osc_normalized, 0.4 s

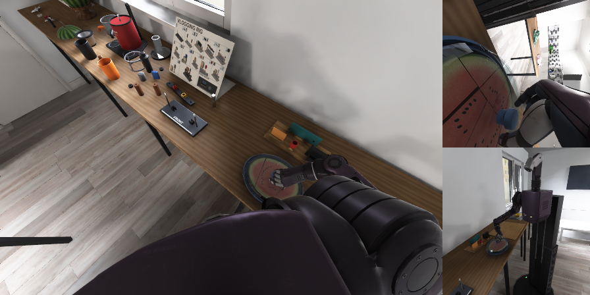R 237 -300 84, 59 18 -79, -28 96 0, 32, tips 12 9 105, 13 70 105, 5 36 60, -8 34 51, -18 33 47. Base. Head -19 61. Camera 111 -25 692, 46 -16 -88, -33 -95 0

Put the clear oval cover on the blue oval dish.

[-0.003, -0.001, 0.103, 0.000, 0.000, 0.000, -0.05, 0.006, -0.048, 0.000, 0.000, 0.049, 0.000, 0.000, 0.000, 0.000, 0.001, -0.004, 0.021, 0.004, -0.005, 0.007, 0.000, 0.000, 0.000, 0.000, 0.000]
